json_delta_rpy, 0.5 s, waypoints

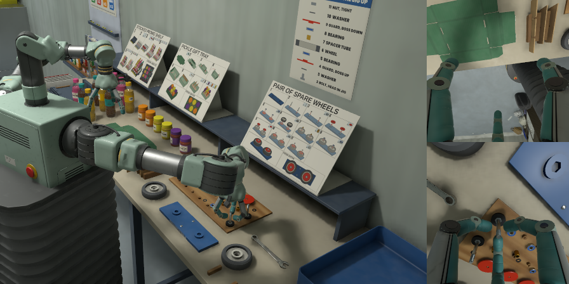R 380 -489 34, 0 0 -100, 21 98 0, 22, tips 0 -19 133, 16 9 133, -16 10 133. L 479 191 250, 0 0 -100, 0 -100 0, 142, tips 0 82 147, 71 -41 147, -71 -41 147. Base. Camera -640 -1026 923, 76 46 -46, 54 -84 4

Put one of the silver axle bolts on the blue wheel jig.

{"right": {"position": {"x": 0.5, "y": 0.4, "z": 0.7}, "rotation": {"roll": 0.0, "pitch": -0.1, "yaw": 0.0}, "grip": 0.07, "thumb": {"thumb_x": 0.0, "thumb_y": 7.4, "thumb_z": 0.0}, "index": {"index_x": -6.3, "index_y": -3.7, "index_z": 0.1}, "middle": {"middle_x": 6.0, "middle_y": -3.8, "middle_z": 0.1}}, "left": {"position": {"x": -0.5, "y": 0.3, "z": 0.2}, "rotation": {"roll": -0.1, "pitch": -0.1, "yaw": 0.0}}, "base": {"forward": 0.2, "left": 0.0, "turn_left": 0.0}}
